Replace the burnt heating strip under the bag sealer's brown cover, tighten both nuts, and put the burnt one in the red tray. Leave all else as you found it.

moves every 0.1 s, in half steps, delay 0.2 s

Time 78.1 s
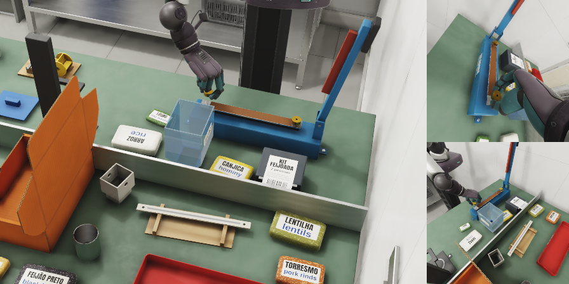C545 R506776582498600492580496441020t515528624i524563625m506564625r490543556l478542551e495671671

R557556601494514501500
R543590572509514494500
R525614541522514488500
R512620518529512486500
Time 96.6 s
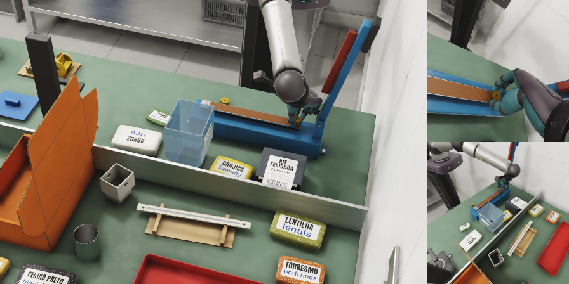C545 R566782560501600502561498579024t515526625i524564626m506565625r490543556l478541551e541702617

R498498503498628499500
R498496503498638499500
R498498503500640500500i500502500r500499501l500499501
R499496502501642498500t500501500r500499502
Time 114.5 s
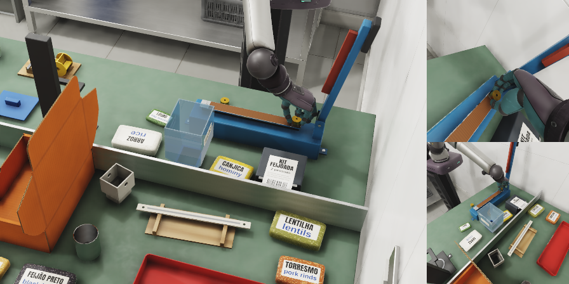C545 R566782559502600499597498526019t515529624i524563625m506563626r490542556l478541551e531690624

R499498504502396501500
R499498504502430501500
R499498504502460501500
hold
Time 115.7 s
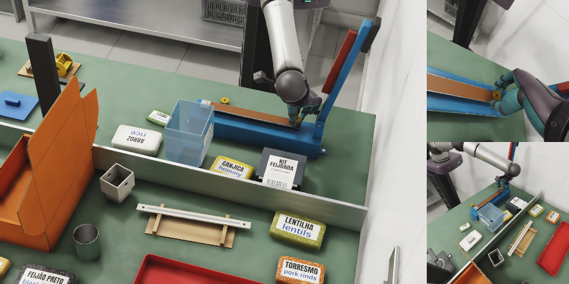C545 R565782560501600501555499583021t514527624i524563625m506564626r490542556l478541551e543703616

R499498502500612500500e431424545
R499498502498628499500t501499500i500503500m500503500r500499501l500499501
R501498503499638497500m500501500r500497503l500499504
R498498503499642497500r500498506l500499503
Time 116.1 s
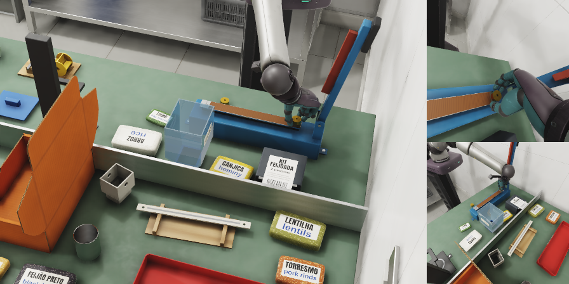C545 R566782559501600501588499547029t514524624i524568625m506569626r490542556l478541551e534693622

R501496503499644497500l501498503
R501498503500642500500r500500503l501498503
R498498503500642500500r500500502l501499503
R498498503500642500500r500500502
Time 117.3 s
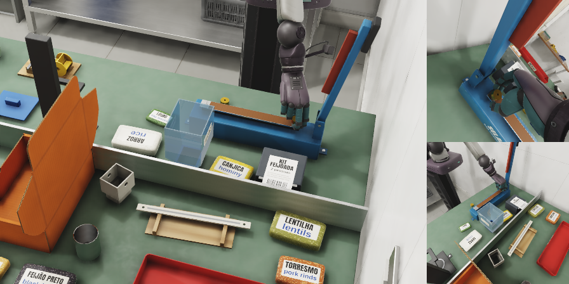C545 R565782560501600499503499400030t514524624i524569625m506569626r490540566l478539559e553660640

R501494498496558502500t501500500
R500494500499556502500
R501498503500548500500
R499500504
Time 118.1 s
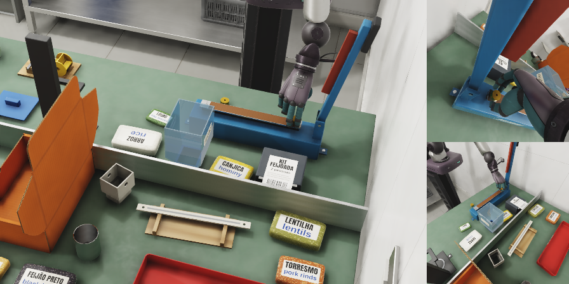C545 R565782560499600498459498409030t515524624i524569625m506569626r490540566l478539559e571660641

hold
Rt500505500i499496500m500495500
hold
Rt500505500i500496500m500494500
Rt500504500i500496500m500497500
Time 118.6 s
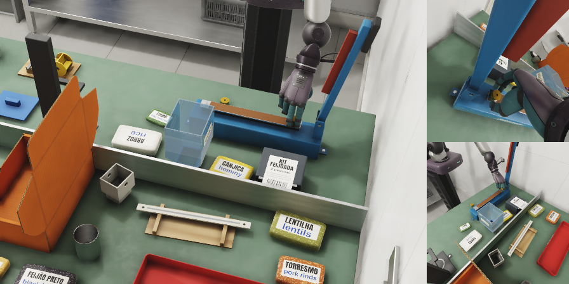C545 R566782560499600498458498409025t515526624i524567625m506567626r490540566l478539559e572660641

R498498503t500499500i500496500m500500499
Rt500502499i499500500m500497499
Rt500508498i499498499m500495498r500501498l501501499
Rt501511497i499496499m500493498r500500497l501501497
R499498502500492500500i500495499r500500497
R497498501500476500500r500500497l501500497
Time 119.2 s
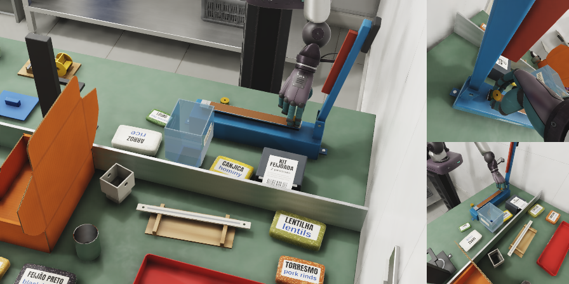C545 R566782560499600498458498409020t515529624i523565625m506565626r490540565l479539559e572660641

R497498501500458500500r500500497
R498498503500446500500t500509498r500500497l501501498e464496500
R498500503500442500500r500500497l500500498
R498500503500442500500
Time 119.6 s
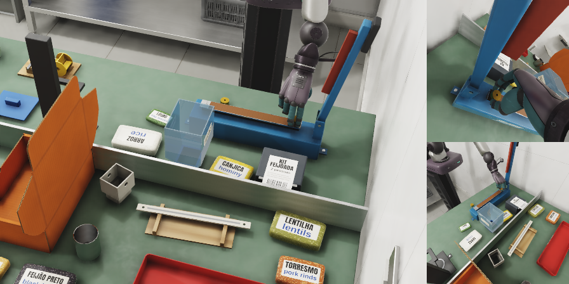C545 R565782559499600498470498405020t516529624i524564625m506563625r490540561l479539555e571660641

R498498503500442500500r500501497l500500498
R498498503500438500500t499511497
R501498503500418500500t499512496i499495498m500494497
R499498502501396498500t499514496i499494498m500493497r500501499l500501499
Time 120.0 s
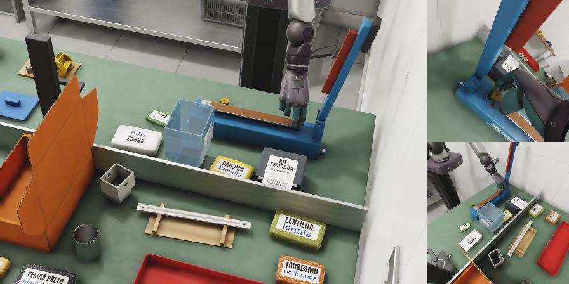C545 R565782560499600498500498400019t516529624i524564625m506564625r490540558l479540553e553660640

R499498502499376497500
R497496501499364497500r499501499l500501499
R496496502498360499500r499501499l500501499
R498498503498360499500
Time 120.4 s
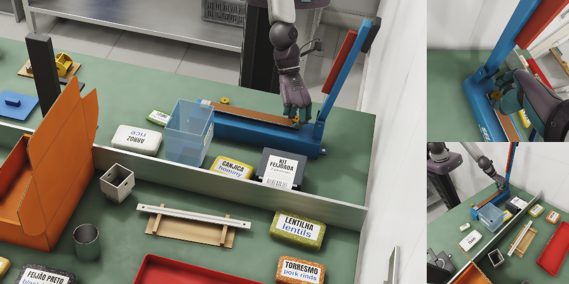C545 R566782560500600499550499413019t515529624i524563625m506564625r490541557l478541552e533666639

R498498503498360499500
R498498503500360500500
R498498503500358500500
R499498502502358501500
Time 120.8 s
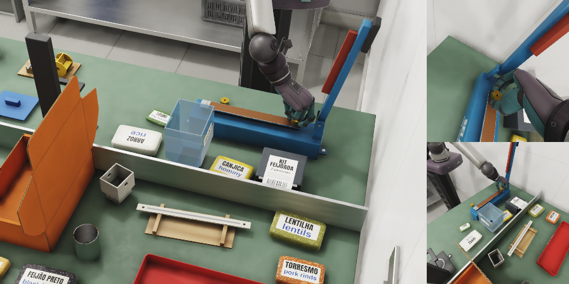C545 R566782559501600499595499469019t515529624i524563625m506563625r490542556l478542551e526678633

R499498502503358499500
R499498502503360499500t502514496r500501499
R501498503502374501500
R501498503502392501500
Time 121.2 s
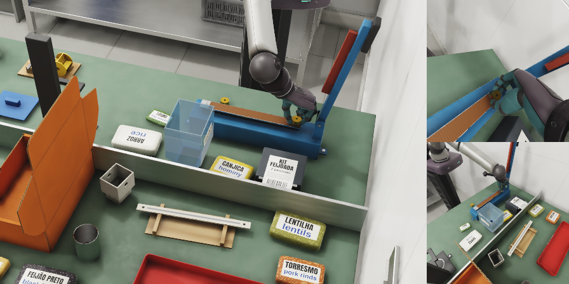C545 R565782559502600500591499541019t515529624i524563625m506564625r490542556l478542551e532694622

R501498506502426501500
hold
R499498504
hold
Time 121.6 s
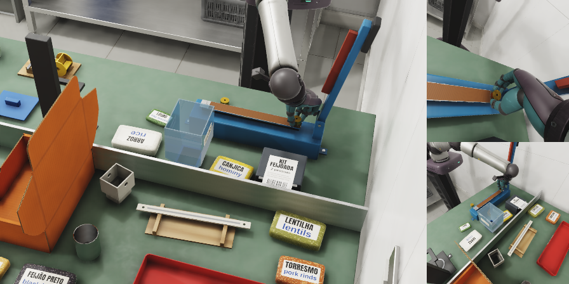C545 R565782559501600501557499582019t516529624i524563625m506564625r490543556l478542551e542703616

R499498504
hold
Rt500511497i499496499m500495498
Rt500504499i500498499m500498499
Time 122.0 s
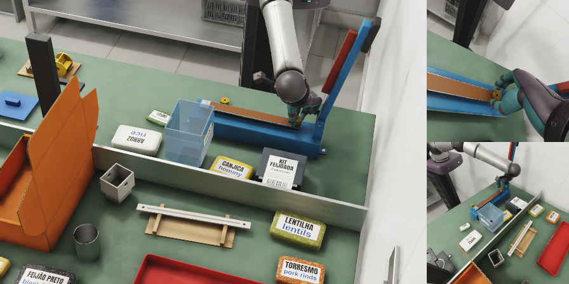C545 R565782559501600501553498585019t516529624i524563625m506564625r490543556l478542551e543704616

R499498504500506500500t500499500i500501500m500501500
R499498504500526500500t500497500i500503500m500503500
R499498504500552500500t500497500i500504500m500504500
R501498503500584500500e444446530
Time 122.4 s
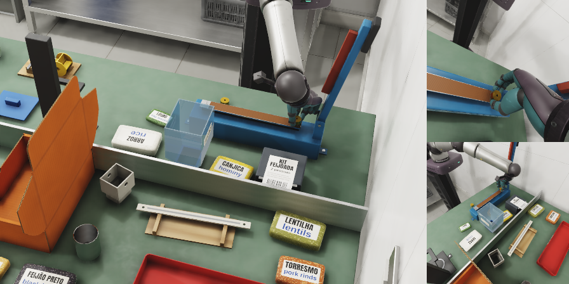C545 R565782559501600501555498584023t515527624i524565625m506565625r490543556l478542551e542703616

R499498502500610500500
R499498502500628500500i500501500m500502500r500499502l500499501
R499498502498638499500m500501500r500498506l501498505
R499496504498642499500i500501500r500499505l500499504
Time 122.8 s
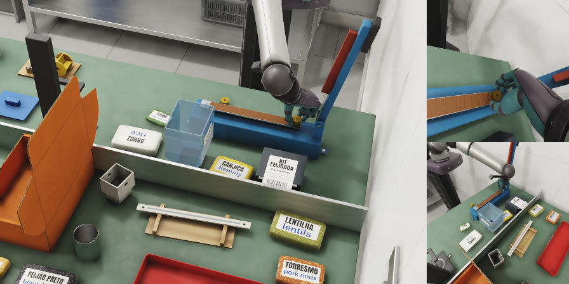C545 R565782559501600501587499549028t515525624i524568625m506568625r490543556l478542551e533694622

R499496504499642497500r500499503l500499503
R499496504499642497500r500500502l501498503
R498498503498642499500r500500502
R498498503500642500500r500500502l501499502
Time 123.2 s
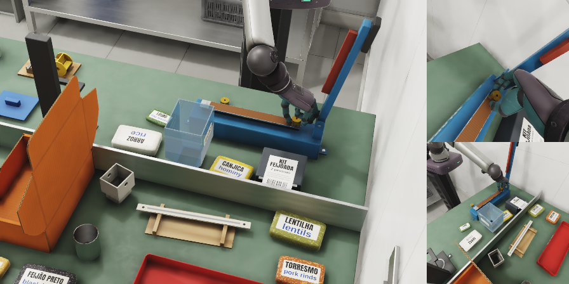C545 R566782559501600500598498478029t515525624i524569625m506569625r490541561l478539556e526679632

R496500502500642500500r500500502l500500501
R499500502500640500500r500500502l500501501
R499500504499636502500r500500502
R498498503499622502500l500500501
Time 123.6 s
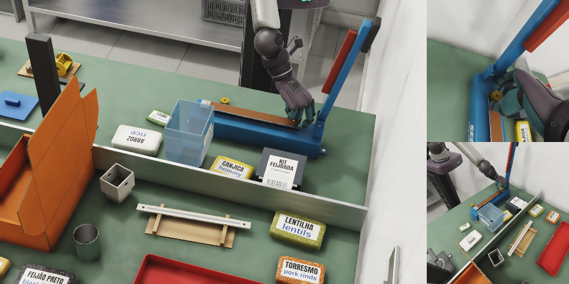C545 R566782559501600499558499418029t515525624i524569625m506569625r490541564l479538558e531667639

R498496503499606502500r500499501l500500501e671462504
R497494501496590502500r500499501
R498492499496582502500e648490506
R500494500498580503500e611500503
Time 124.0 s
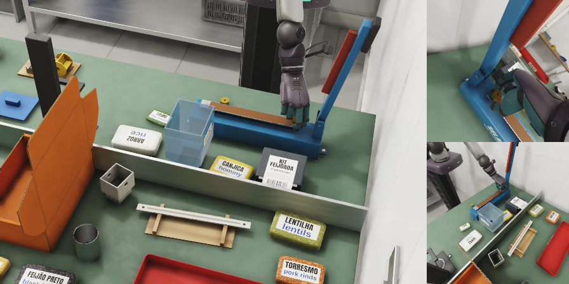C545 R566782560501600499502499400029t515525624i524569625m506569625r490540566l478539559e553660640

R502496501499576502500
R502500504502556501500
hold
hold
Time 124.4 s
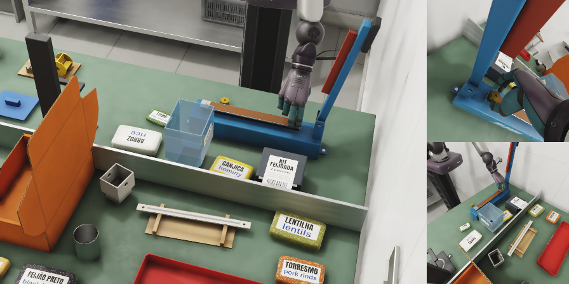C545 R565782559499600498463497407029t515525624i524569625m506569625r490540566l478539559e567660640

hold
hold
hold
Rt500505500i500497501m500495500
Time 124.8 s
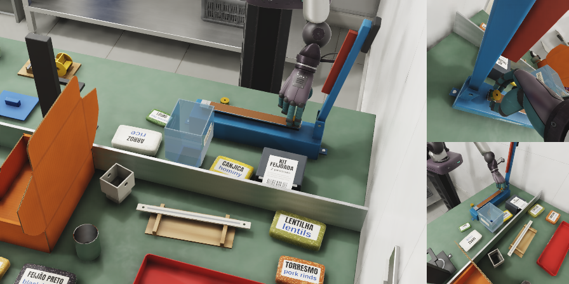C545 R566782560499600499458498409029t515525624i524569625m506569625r490540566l478539559e568660640

hold
Rt500505500i500496500m500495500
Rt500499500i500494500m500500499
Ri500494500
Rt500503499i499499499m500498499
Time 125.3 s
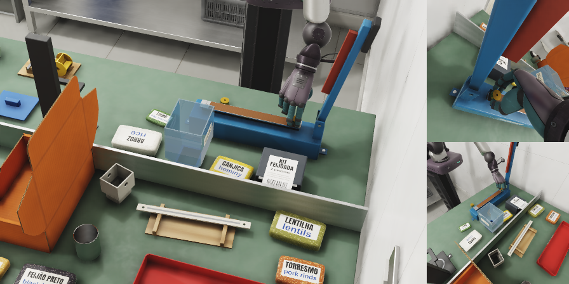C545 R566782560499600499458498409022t515528625i524565626m506565626r490540566l478539559e568660640

Rt500508498i499497498m500495499r500500499l501501499
Rr500500497l501501497
R498498503500494500500t500506499
R499498502498474499500t500506499r500500497l500500498
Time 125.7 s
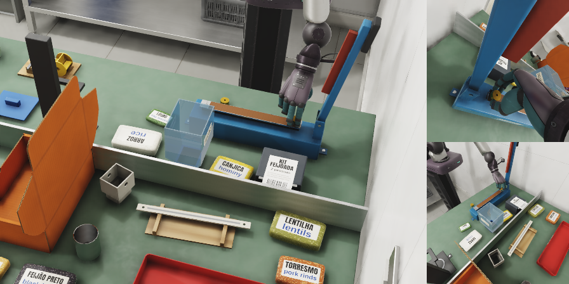C545 R566782560499600499458498409021t515529624i524564625m506565625r490540565l479539559e568660640

R497498501498450499500t500508499i499496499m500495499r500500497l500500498
R498498503500432500500t500508498l500500498e444494501
R498500503500424500500m500496499r500500497l501501498
R498500506501422498500t500510497r500501497l501501498
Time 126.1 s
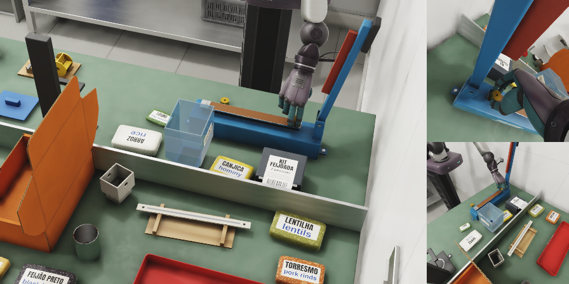C545 R566782559499600498471497404021t515528625i524563625m506564625r490540561l479540555e566660640

R498498503501414498500t500509498l500501498
R498498503500396500500t500510498i500496499m500495498r500501498l500500498
R499498502500378500500i500495499m500494498r500501498l500501498e364544495
R498498503498364499500t500511497
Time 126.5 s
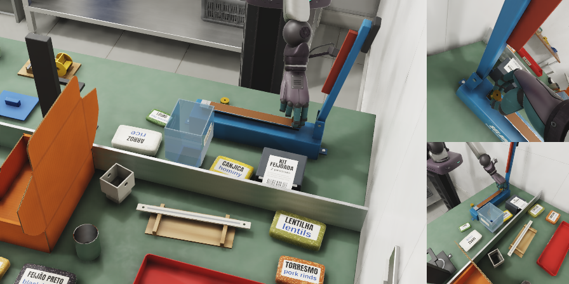C545 R566782560500600499512499401020t516529624i524564625m506564625r490541558l479541553e546661640

R498498503498358499500i499495499r500501499l500501499e420564473
R498498503499356497500i499496499m500494498r499501499
R498498503499356497500
R498498503501358498500
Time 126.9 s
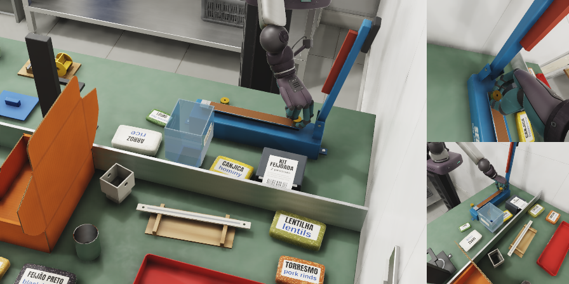C545 R566782559500600499573499431020t515528624i524563625m506564625r490542557l478542551e531670637

R498498503500358500500
R498498503500358500500
R498498503502364501500
R498498503502380501500
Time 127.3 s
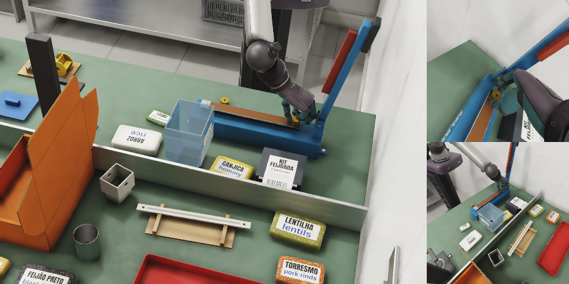C545 R566782559502600499600498499020t515528624i524563625m506563625r490542556l478542551e530683628

R499496502502408501500
R501492503502442501500
R501490503
hold
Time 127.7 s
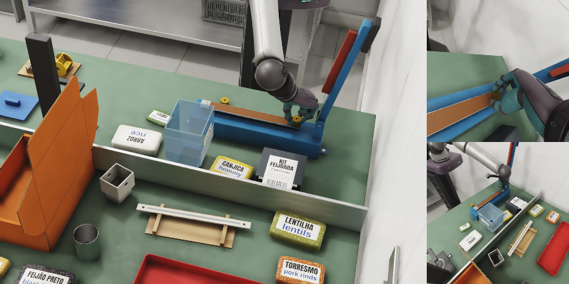C545 R565782559501600500583499556020t515529624i524563625m506564625r490542556l478542551e537695620

hold
hold
hold
hold
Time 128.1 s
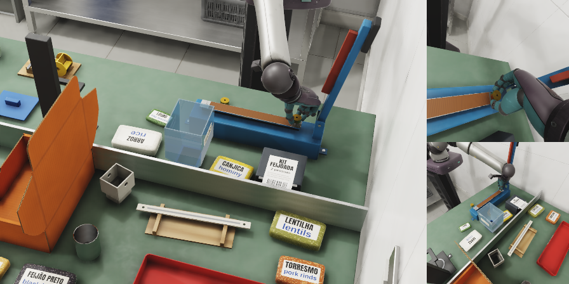C545 R565781560501600501578499563020t515529624i524563625m506564625r490542556l478542551e538696620

hold
R501496503i500497499m500493497r500501499
hold
hold
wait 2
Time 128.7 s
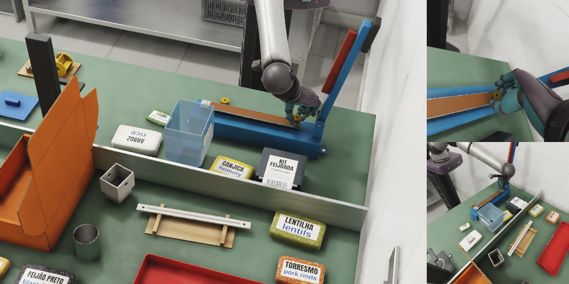C545 R566780560501600501578499563020t515529624i524563625m507564625r490543556l478542551e538696620

R501492503
R501488503
R499480502t501510497m499494497
R499478502i499498499
Rt501509498
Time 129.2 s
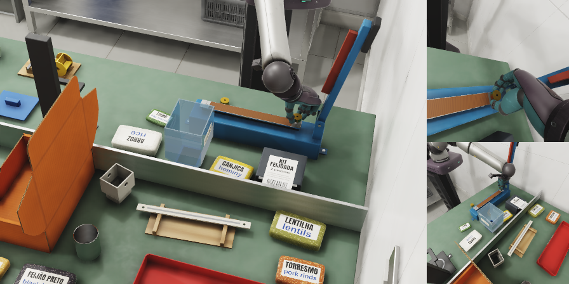C545 R566779560501600501578499563020t515529624i524563625m506564625r490543556l478542551e538695620

hold
Rm500495498
hold
hold
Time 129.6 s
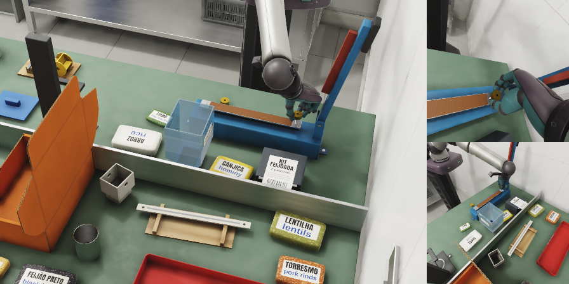C545 R566777559501600501578499563020t515529624i524564625m506564625r490543556l478542551e538694620

R499490509497506498500
R499482516494514498500
R499482533488526497500
R498486549483534496500e463406559
R500494565481542497500e458396573
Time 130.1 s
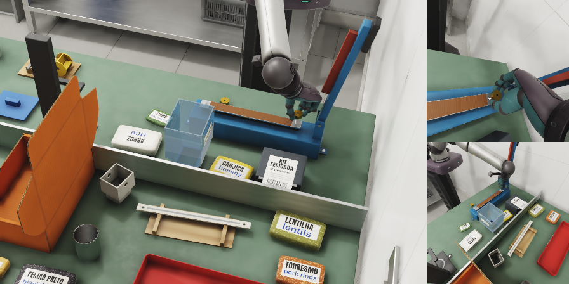C545 R566776560502600499580499560020t515529624i524564625m506564625r490543556l478542551e536689623

R500496572482546495500
R499498577483548493500
R499498577486548493500
R498502578488548492500
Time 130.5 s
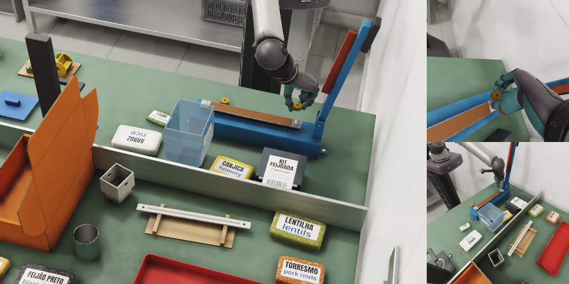C545 R566775569502599489591502542020t515529624i524564625m506564625r490543556l478542551e529674634

R498504578491550492500
R499514574494550491500
R499524569499550490500
R500540558504550491500
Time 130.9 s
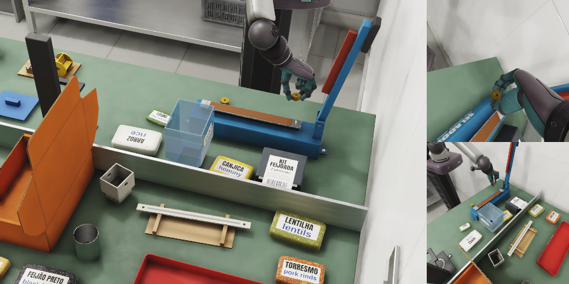C545 R566776580503598482598500517020t515529624i524564625m506564625r490543556l478542551e523665646

R499552545508550491500
R500562529512548493500
R499566516513548495500
R500568507516548494500
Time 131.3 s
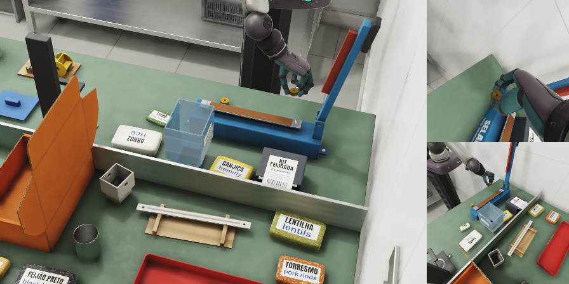C545 R566782588503599483600496491020t515529624i524564625m506564625r490543556l478542551e518665649

R499568502518548495500
R500564500518544498500
R500560500517540500500
R500552500514530500500
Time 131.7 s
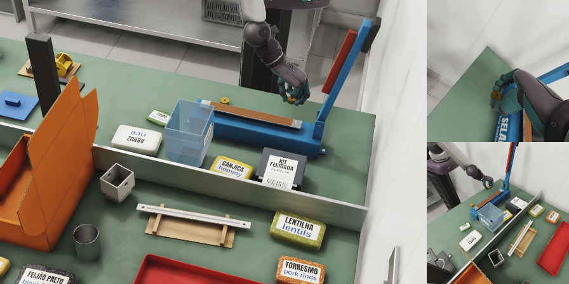C545 R566792589503600491594495466020t515529624i524564625m506564625r490543556l478542551e514671646

R500544500510522499500
R500538500
R502532501
R501522503
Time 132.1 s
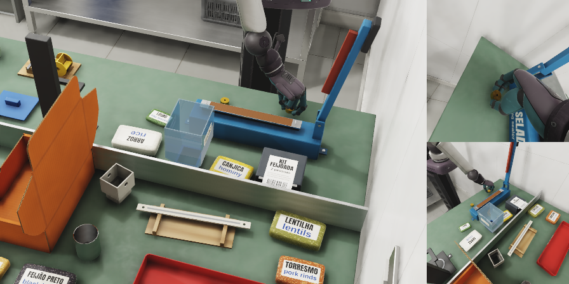C545 R565800589502600499587498451020t515529624i524564625m506564625r490543556l478542551e513677642

hold
Rt499509498
hold
hold
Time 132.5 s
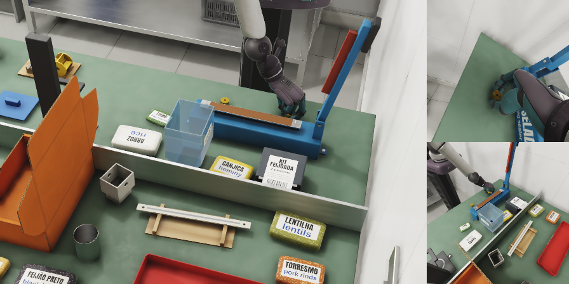C545 R566804589502600499587498450020t515529624i524564625m506564625r490543556l478542551e512679641

Rt500505499i500499500m500497499
Rt501500500i500501500m500499500
Rt501498500i500502500m500502500
Rt501496500i500504500m500504500
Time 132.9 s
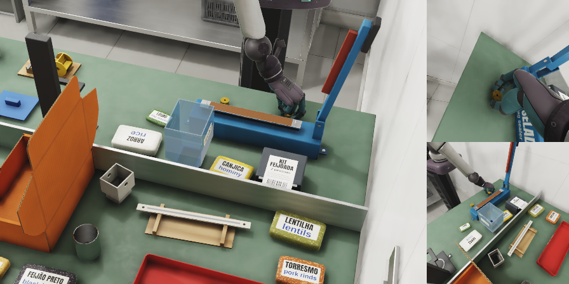C545 R566804589502600499587498450021t514528624i524564625m506564625r490543556l478542551e512679641

Rt500490500i500510500m500511500r500499502l500499501
Rt500490500i500510500m500510500r500498506l501497503
Rt500493500r500498506l500499504
Rr500498504l500499503
